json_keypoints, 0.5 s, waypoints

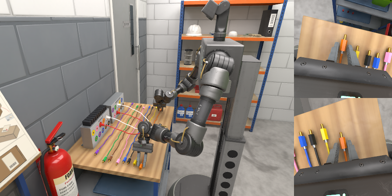R 413 -334 17, -2 -47 -88, -100 4 1, 24. L 419 355 16, 0 47 -88, 100 -1 0, 24. Base. Camera 213 1126 771, 20 -90 -40, -98 -22 0
{"right": {"points": [415.9, -278.5, 123.4, 434.9, -335.2, 17.1, 390.9, -333.5, 17.4]}, "left": {"points": [418.5, 298.7, 122.3, 440.9, 354.8, 16.3, 396.9, 355.4, 16.5]}, "base": [0.0, 0.0, 0.000]}

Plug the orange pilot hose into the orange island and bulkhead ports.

{"right": {"points": [408.7, -274.6, 137.6, 424.2, -331.2, 32.4, 404.2, -331.4, 31.5]}, "left": {"points": [414.4, 295.9, 137.1, 430.6, 351.4, 31.5, 410.6, 352.7, 31.0]}, "base": [0.1, 0.0, 0.000]}
